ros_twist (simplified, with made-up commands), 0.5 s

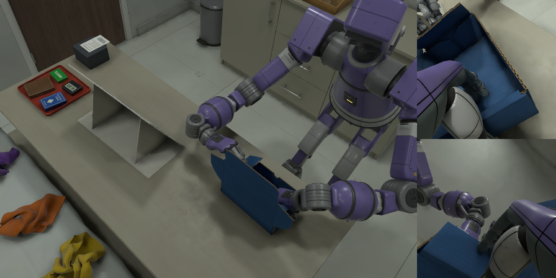R 526 -90 108, 0 81 -58, 0 58 81, 56, tips 15 -10 124, 22 57 126, 3 64 128, -13 58 122. L 506 95 22, 1 10 -99, -6 99 10, 70, tips 15 -4 125, 21 -89 125, 4 -90 125, -12 -90 122. Base. Camera 1121 340 1121, -45 -45 -77, -73 69 3

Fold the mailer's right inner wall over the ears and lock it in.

right_twist: {linear: {x: 0.003, y: 0.029, z: -0.041}, angular: {x: -0.70, y: 0.00, z: -0.01}}
right_gripper: {position: 0.047}
right_thumb: {thumb_x: 0.000, thumb_y: 0.000, thumb_z: 0.000}
right_index: {index_x: -0.002, index_y: -0.010, index_z: -0.004}
right_middle: {middle_x: 0.003, middle_y: -0.018, middle_z: -0.004}
right_ring: {ring_x: 0.001, ring_y: -0.002, ring_z: 0.001}
left_twist: {linear: {x: 0.000, y: 0.000, z: 0.000}, angular: {x: 0.00, y: 0.00, z: 0.00}}
left_gripper: {position: 0.073}
left_thumb: {thumb_x: 0.000, thumb_y: 0.000, thumb_z: 0.000}
left_index: {index_x: 0.000, index_y: -0.003, index_z: 0.002}
left_middle: {middle_x: 0.000, middle_y: 0.004, middle_z: -0.001}
left_ring: {ring_x: 0.000, ring_y: 0.000, ring_z: 0.000}
cmd_vel: {linear: {x: 0.000, y: 0.000}, angular: {z: 0.000}}
